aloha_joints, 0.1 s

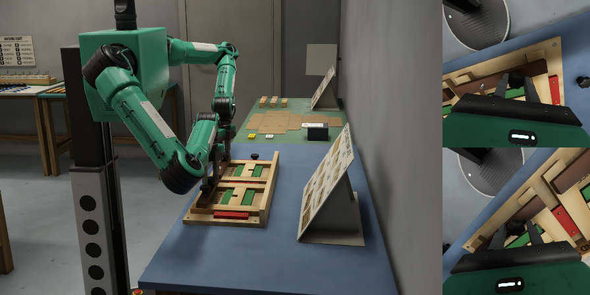R joints 43 23 -83 122 -134 101 126, 331 -22 80, 0 0 -100, 55 83 0, 46. L joints 80 58 -124 134 54 -65 -123, 333 254 81, 0 0 -100, 48 88 0, 34. Torso joints 797. Base. Camera 679 -1617 681, -18 94 -29, 98 18 -3
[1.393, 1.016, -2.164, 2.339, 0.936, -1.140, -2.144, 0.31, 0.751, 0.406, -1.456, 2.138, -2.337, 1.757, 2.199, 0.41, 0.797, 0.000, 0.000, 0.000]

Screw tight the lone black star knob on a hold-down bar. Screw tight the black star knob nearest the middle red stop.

[1.354, 1.036, -2.116, 2.337, 0.939, -1.148, -1.937, 0.42, 0.796, 0.413, -1.505, 2.141, -2.321, 1.722, 2.014, 0.41, 0.798, 0.000, 0.000, 0.000]
